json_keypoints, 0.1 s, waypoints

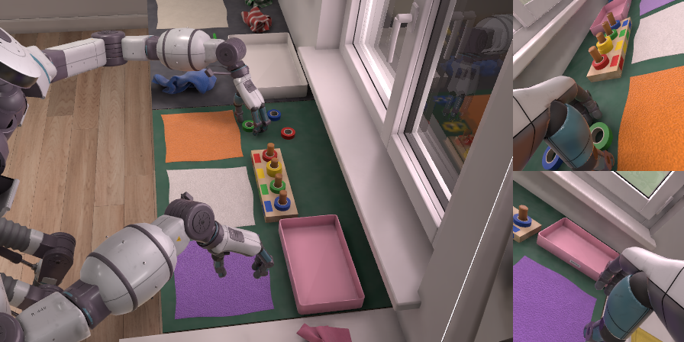R 731 -312 131, 0 0 -100, 99 11 0, 62, tips 21 17 153, 30 99 154, 6 99 155. L 789 383 21, 0 0 -100, -66 75 0, 63, tips 21 -16 154, 30 -99 155, 6 -99 155. Base. Camera 675 -1175 1287, 7 72 -69, 100 -6 4
{"right": {"points": [731.2, -311.2, 251.4, 690.3, -316.0, 131.4, 772.1, -307.2, 131.4], "thumb": [21.3, 16.5, 153.3], "index": [30.0, 99.2, 154.4], "middle": [5.9, 99.3, 154.6]}, "left": {"points": [789.1, 382.5, 140.5, 762.1, 413.6, 20.5, 816.4, 351.5, 20.6], "thumb": [21.5, -16.3, 153.6], "index": [30.1, -99.3, 154.9], "middle": [5.9, -99.2, 154.6]}, "base": [0.0, 0.0, 0.000]}

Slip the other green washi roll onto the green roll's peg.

{"right": {"points": [731.2, -310.6, 251.3, 690.3, -315.4, 131.3, 772.1, -306.6, 131.3], "thumb": [21.5, 16.6, 153.3], "index": [30.0, 98.9, 154.4]}, "left": {"points": [789.1, 382.5, 140.9, 766.0, 409.1, 21.0, 812.4, 356.1, 20.9], "thumb": [21.5, -23.3, 153.6], "index": [30.1, -94.3, 154.9], "middle": [5.9, -94.2, 154.6]}, "base": [0.6, 0.0, 0.000]}
